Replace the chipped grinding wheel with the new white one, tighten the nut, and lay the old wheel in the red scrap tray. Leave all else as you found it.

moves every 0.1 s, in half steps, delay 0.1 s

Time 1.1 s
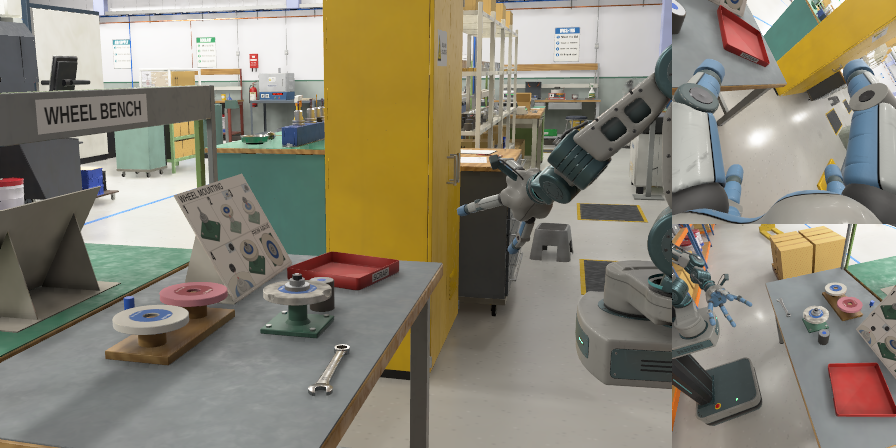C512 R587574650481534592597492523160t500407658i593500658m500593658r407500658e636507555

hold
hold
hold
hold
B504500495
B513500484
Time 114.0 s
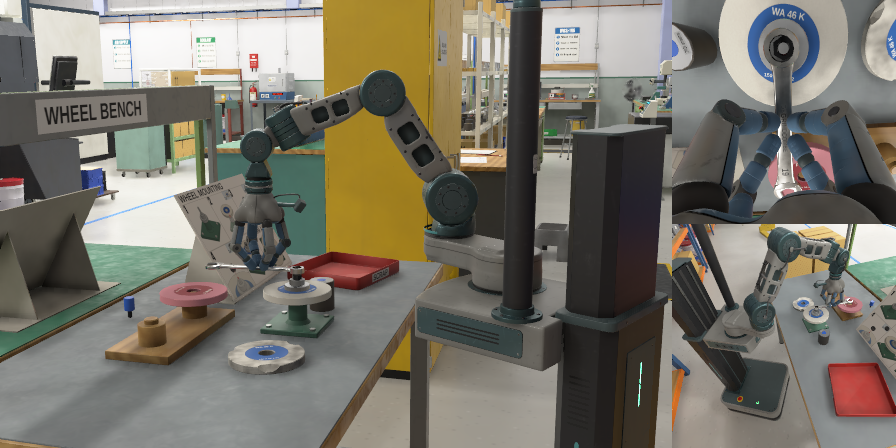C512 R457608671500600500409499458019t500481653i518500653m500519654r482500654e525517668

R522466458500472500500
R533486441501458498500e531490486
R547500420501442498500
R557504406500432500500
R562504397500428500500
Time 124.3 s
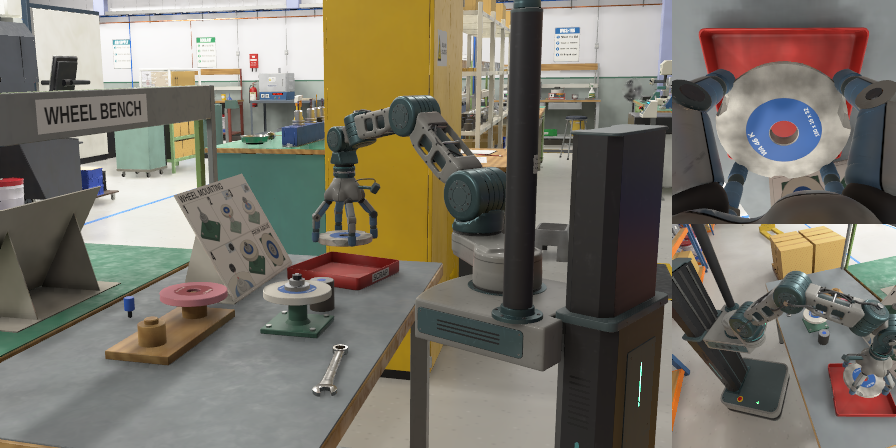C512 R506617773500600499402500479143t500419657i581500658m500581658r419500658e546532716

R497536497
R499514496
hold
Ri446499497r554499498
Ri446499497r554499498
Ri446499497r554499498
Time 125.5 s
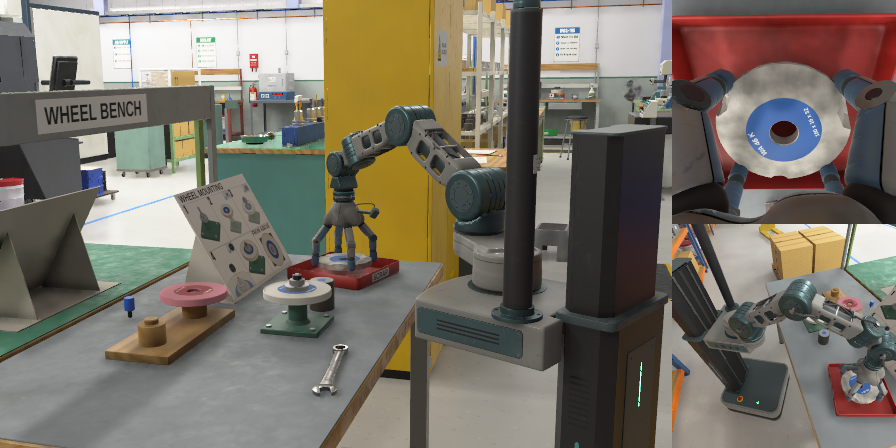C512 R505631772500600499402500479143t500419657i581500658m500581658r419500658e544537719

R501530498i446498497r554498498
R500524500t500518502i472499502m500473502r527499502
Rt500500499i501500500m500499500r501500500
Rt500498500i502500500m500502500r498500500
Rt500496500i504500500m500504500r496500500
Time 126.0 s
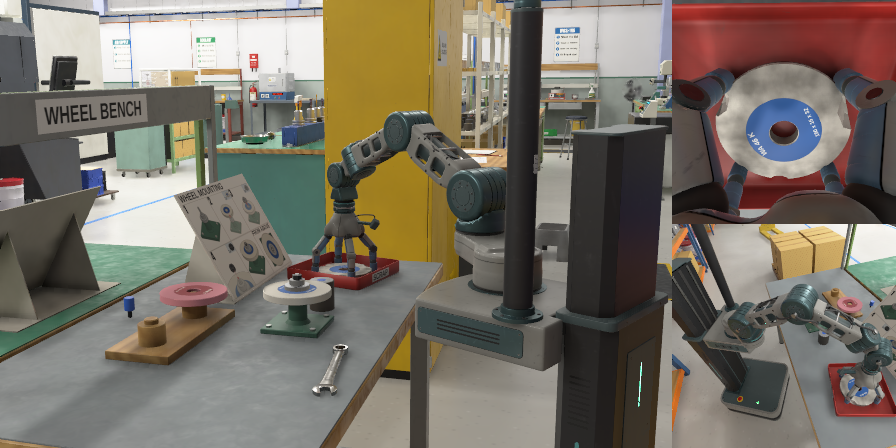C512 R505639773500600500402499479146t500418657i582500657m500582657r418500657e544541721

Rt500490501i509500501m500510501r490500501
Rt500489500i511500500m500511500r489500500
Rt500493500i507500500m500507500r493500500
hold
R501496498
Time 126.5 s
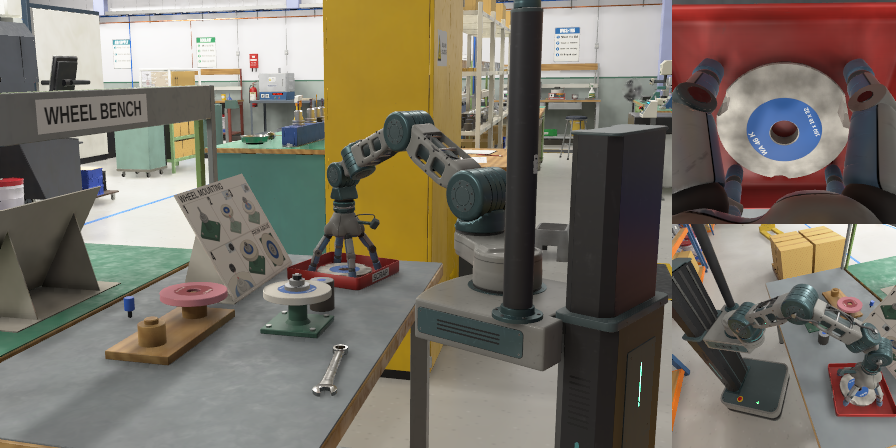C512 R505638773500600500402500479160t500406657i594500658m500594658r406500658e544541721

R500476500
R500448500
R501418498502500501500
R502396494506500502500
R508388486516500509500
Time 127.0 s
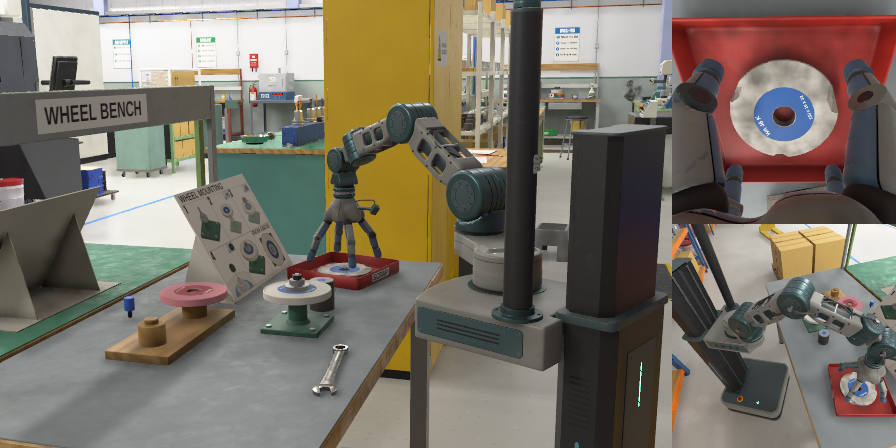C512 R505626772499600501402500479160t500406657i593500658m500594658r406500658e545536718

R515392475527498516500
R519402468534498520500
R520414466536500520500
R520424464538500521500
R522426465537500523500
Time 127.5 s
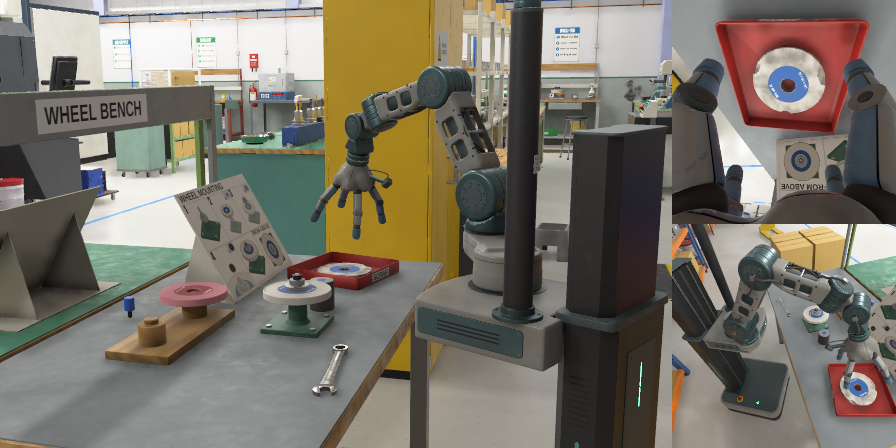C512 R509600766484595528403491478160t500406657i593500658m500594658r406500658e561515699

R519432468534500520500
R516442473529500516500
R509460482522500512500
R508472488514500508500e537496479
R504486495507500504500
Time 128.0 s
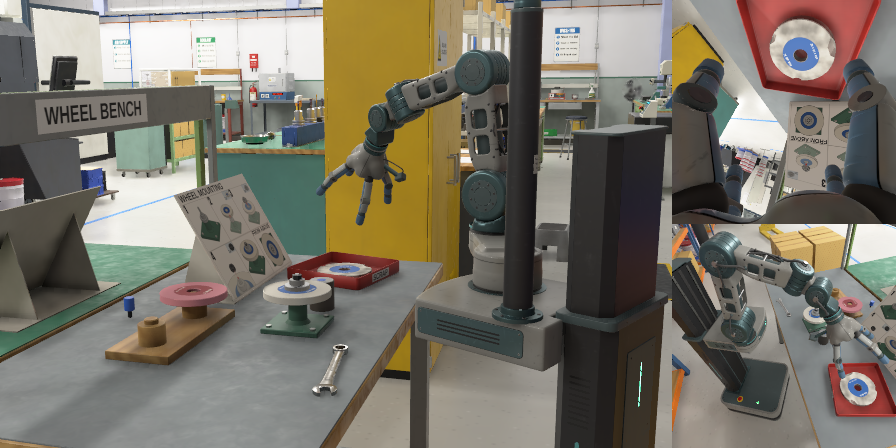C512 R512585760471581551405482474160t500406657i593500658m500594658r406500658e580507681

hold
hold
hold
hold
hold
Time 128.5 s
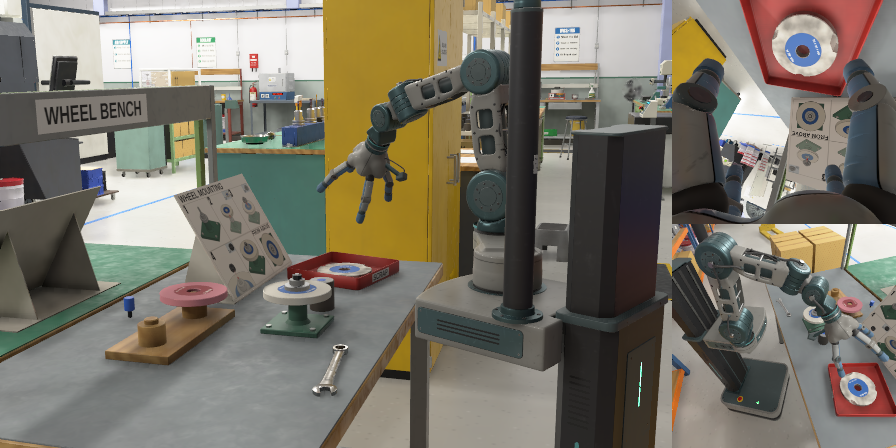C512 R513583759470579554405482473160t500406657i593500658m500594658r406500658e582507680

hold
hold
hold
hold
hold
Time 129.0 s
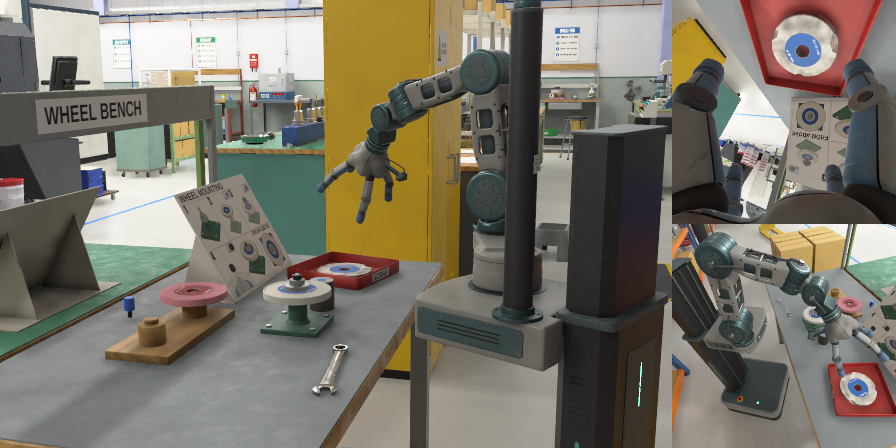C512 R513583759470579554405482473160t500406657i593500658m500594658r406500658e582507680

hold
hold
hold
hold
hold
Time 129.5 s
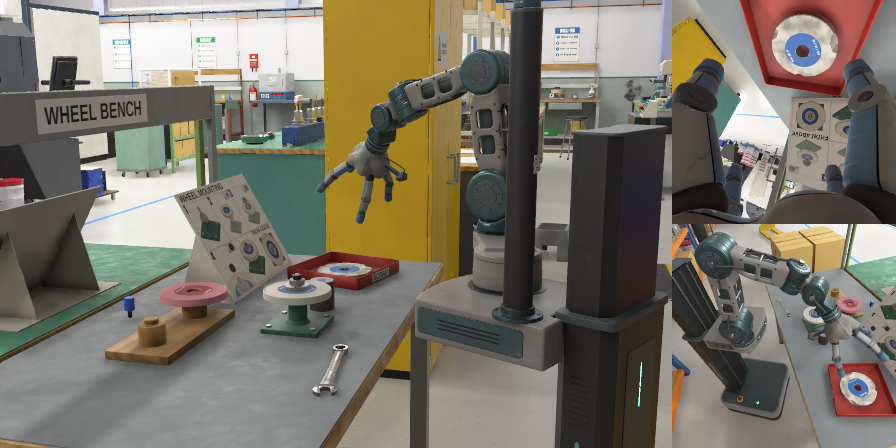C512 R513583759470579554405482473160t500406657i593500658m500594658r406500658e582507680

done
